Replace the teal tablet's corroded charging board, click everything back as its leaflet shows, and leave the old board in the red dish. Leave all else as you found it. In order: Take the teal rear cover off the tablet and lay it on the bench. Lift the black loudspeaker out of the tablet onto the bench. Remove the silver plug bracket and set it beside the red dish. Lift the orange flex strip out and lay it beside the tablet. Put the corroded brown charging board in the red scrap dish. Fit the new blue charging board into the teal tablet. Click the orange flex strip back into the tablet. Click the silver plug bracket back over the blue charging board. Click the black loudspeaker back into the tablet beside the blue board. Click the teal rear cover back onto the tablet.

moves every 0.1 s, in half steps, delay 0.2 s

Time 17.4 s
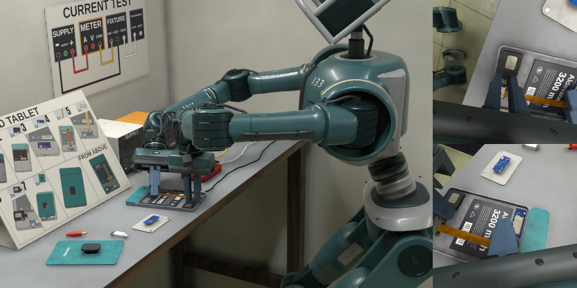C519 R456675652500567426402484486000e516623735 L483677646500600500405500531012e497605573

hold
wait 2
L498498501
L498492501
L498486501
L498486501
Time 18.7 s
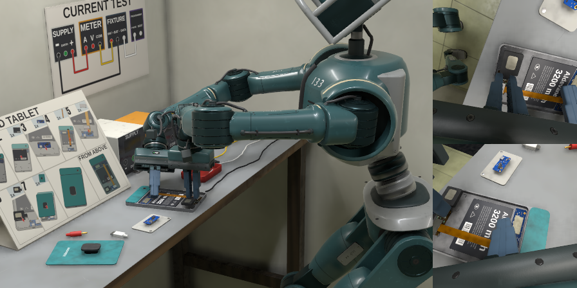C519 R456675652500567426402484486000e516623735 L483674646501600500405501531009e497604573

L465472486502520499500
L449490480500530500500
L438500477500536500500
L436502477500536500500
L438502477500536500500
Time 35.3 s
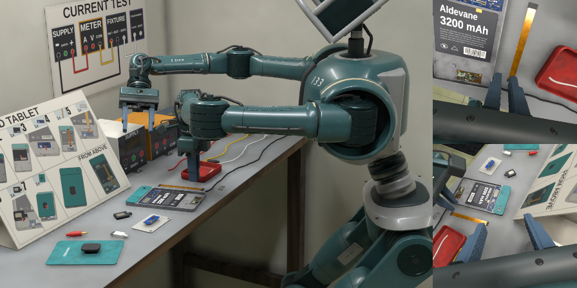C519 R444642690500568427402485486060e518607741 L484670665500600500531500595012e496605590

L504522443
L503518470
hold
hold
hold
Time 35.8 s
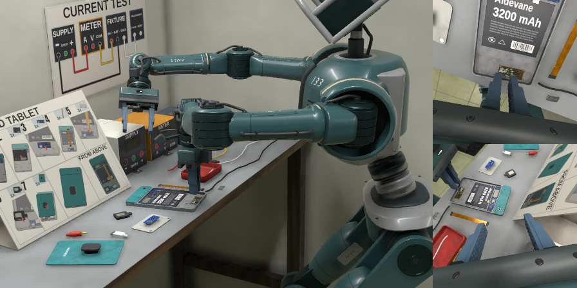C519 R444642690500568427402485486060e518607741 L484671647500600500531500595012e497605573

L498516501
L498530501
L500532500
L500526500
L500516500500498500500
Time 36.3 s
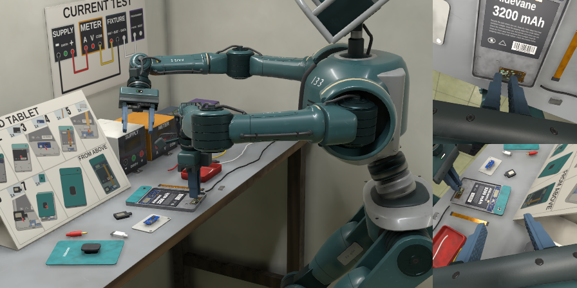C519 R444642690500568427402485486060e518607741 L484675647500600500531500595012e497606573

hold
hold
L500502500500500500488
hold
hold
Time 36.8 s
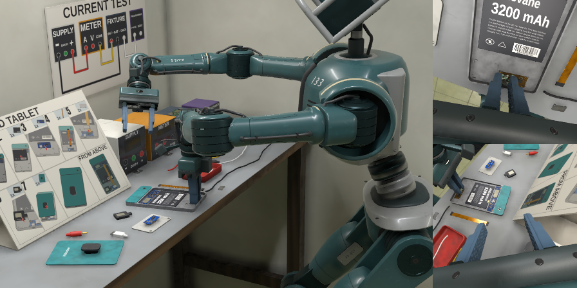C519 R444642690500568427402485486060e518607741 L485678647500600500530500595012e497608574

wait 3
L500498500
L498492501
L498486501
L500484500
hold
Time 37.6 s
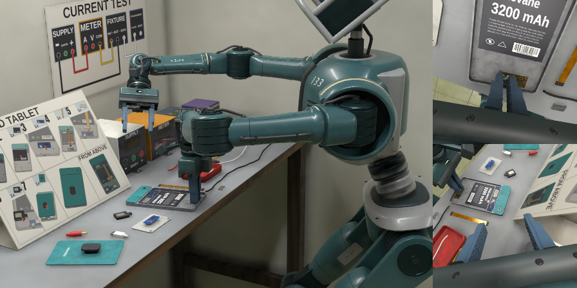C519 R444642690500568427402485486060e518607741 L484677647500600500531500595008e497608574

L500496500
hold
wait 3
L501500498
hold
hold
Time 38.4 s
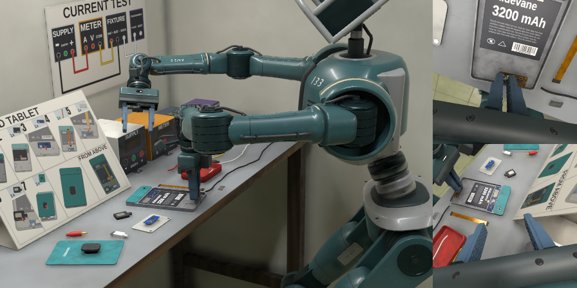C519 R444642690500568427402485486060e518607741 L484675647500600500531500595008e497607573

hold
L501474502
L500452508
L500456539e495474534
L500476572e490484571
L500490593e490496589
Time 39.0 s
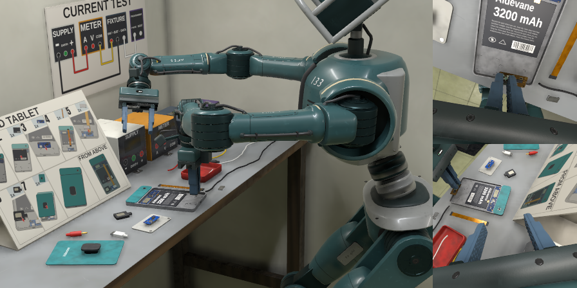C519 R444642690500568427402485486060e518607741 L484670647500600500530500595008e497605573

L501496597e496500594
L501500597
L501500597
L501500599
L502502595501502502500
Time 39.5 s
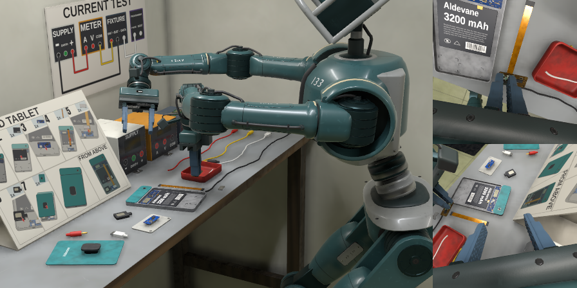C519 R444642690500568427402485486060e518607741 L485667670501600500530500595008e496603596

L501512576
L502520553
L499516527
hold
hold
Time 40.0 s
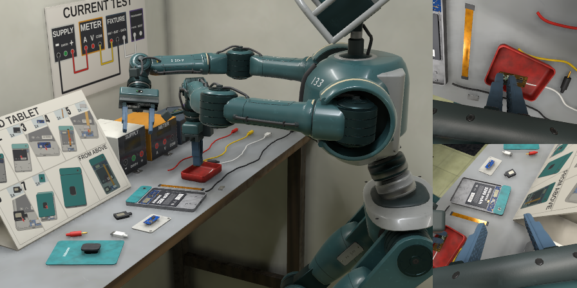C519 R444642690500568427402485486060e518607741 L486669691500600499531500595008e501607618

L499500498
hold
hold
L510516506
L517530510
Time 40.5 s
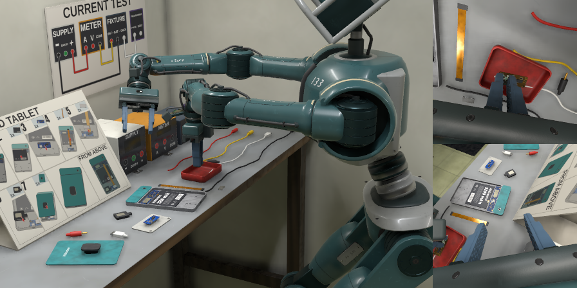C519 R444642690500568427402485486060e518607741 L486670692500600500531500595008e502607619

L515534509e504508507
L505528503e502508501
L501520502e502508499
L500516500
hold
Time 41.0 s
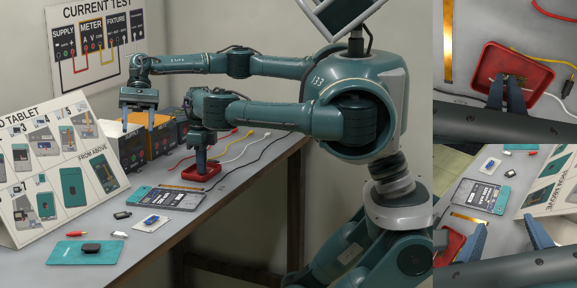C519 R444642690500568427402485486060e518607741 L488676694500600500531500595008e502609620

hold
hold
L500502500500500500510
L500502500500500500505
hold
hold
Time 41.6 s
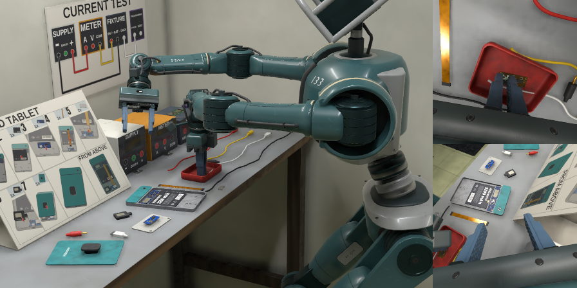C519 R444642690500568427402485486060e518607741 L488677694500600500531500595013e502611620

hold
hold
L500474500
L498446494
L488442468500502500500
L477458436500504500500
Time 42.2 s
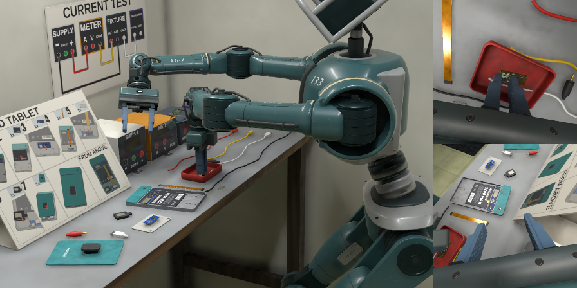C519 R444642690500568427402485486060e518607741 L488674694500600500531500595013e502610620

L467478412500506500500e475482413
L464492402499508498500e480488406
L463500398499508498500e485492405
L461502399499506498500e492494407
L461502397500506500500
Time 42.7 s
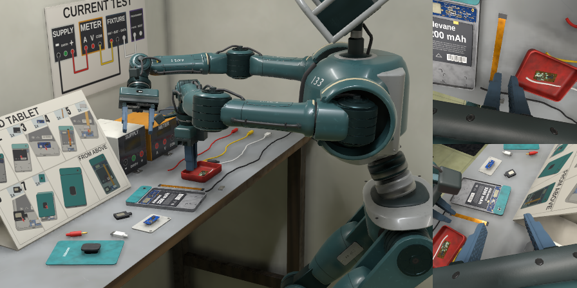C519 R444642690500568427402485486060e518607741 L482666677500600500535500594013e497604603

L463500398500508500500
L464500400500508500500
L463500398498506499500
L463502396498506499500
L461500399500508500500e519496429
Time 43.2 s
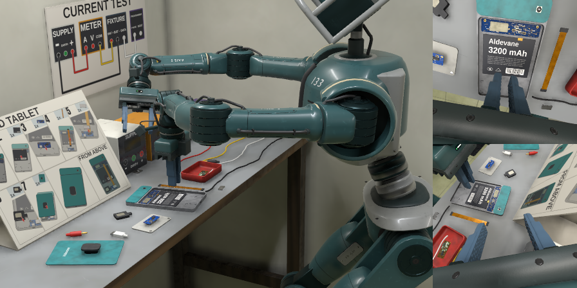C519 R444642690500568427402485486060e518607741 L470667648500600501542499591013e496604579

L462500400500508500500e522496432
L464502402500506500500e522500441
L471514419499504498500e517506456
L478520440500504500500
L488514470
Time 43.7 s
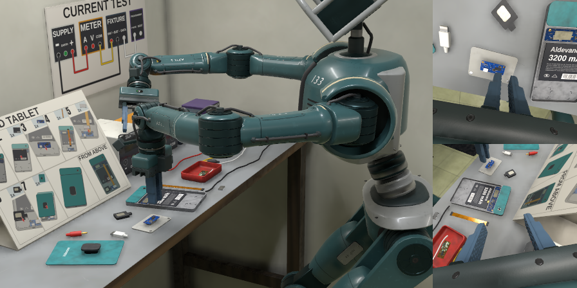C519 R444642690500568427402485486060e518607741 L460667621500600501547499588013e501604560

hold
L498500501498500501500
L500500500
L500502500
L498516501
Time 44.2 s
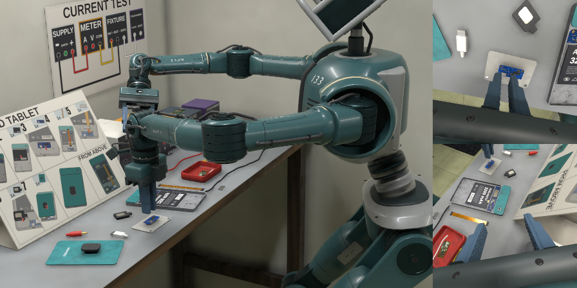C519 R444642690500568427402485486060e518606741 L457670615500600500549500587013e503605556

L496530499500502500500
L498532499
L500524500
L501514502
hold
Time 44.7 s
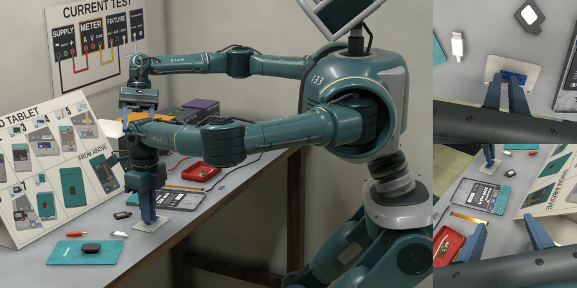C519 R444642690500568427402485486060e518606741 L457675615500600500550500587013e503607556

hold
L500502500500500500487
hold
hold
hold
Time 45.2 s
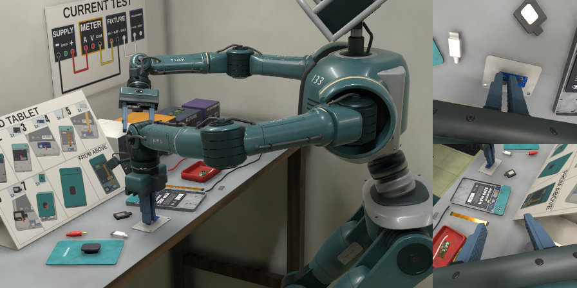C519 R444642690500568427402485486060e518606741 L457676615500600500550500587009e503608556

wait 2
L506476507500498500500
L515456519500496500500
L539462546500492500500
L562486571499488498500e488488526
L571498583500484500500e483490539
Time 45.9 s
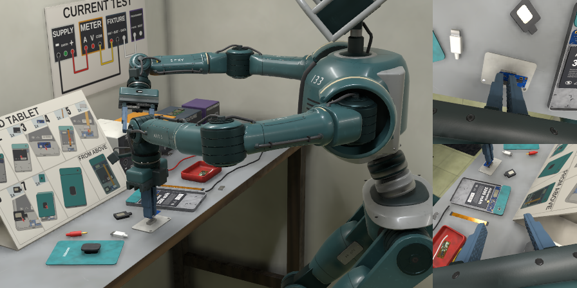C519 R444642690500568427402485486060e518606741 L458672617500600500548500588008e503606556

L572500587500484500500
L572502585500484500500
L566502580500484500500
L553522561502488499500
L532536537502494499500
